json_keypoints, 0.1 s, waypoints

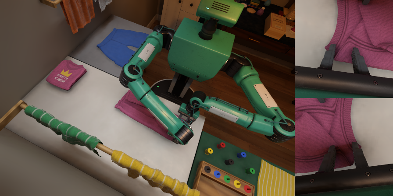R 547 82 797, -27 -2 -96, 7 100 -4, 34. L 442 90 797, 26 -5 -96, -8 -100 2, 34. Base. Camera 871 -35 1664, -48 -14 -87, -42 90 9
{"right": {"points": [579.1, 85.1, 912.4, 545.1, 55.4, 798.0, 548.9, 109.0, 795.7]}, "left": {"points": [410.8, 95.3, 912.6, 440.2, 62.8, 797.7, 444.7, 116.8, 796.4]}, "base": [0.0, 0.0, 0.000]}

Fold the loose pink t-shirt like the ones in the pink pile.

{"right": {"points": [578.8, 85.0, 908.9, 544.5, 56.6, 794.7, 548.0, 107.2, 792.3]}, "left": {"points": [410.4, 95.1, 910.5, 440.1, 64.5, 795.4, 444.2, 115.5, 794.3]}, "base": [0.5, 0.0, 0.000]}
